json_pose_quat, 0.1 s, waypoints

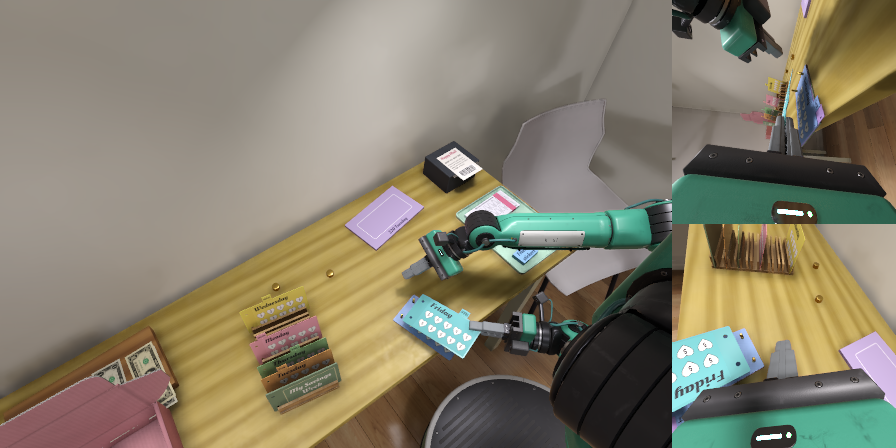R 490 70 74, 33 70 -64, 94 -18 29, 0. L 300 37 52, 75 66 -8, -7 -3 -100, 1. Base. Camera 134 478 983, 52 -31 -80, -59 -81 -6
{"right": {"position": [0.490, 0.070, 0.074], "rotation": [0.154, -0.658, -0.621, -0.398], "gripper": 0.000}, "left": {"position": [0.300, 0.037, 0.052], "rotation": [0.623, -0.664, 0.310, -0.273], "gripper": 0.001}, "base": [0.000, 0.000, 0.000]}

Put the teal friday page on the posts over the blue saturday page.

{"left": {"position": [0.312, 0.039, 0.049], "rotation": [0.621, -0.666, 0.309, -0.274], "gripper": 0.000}}
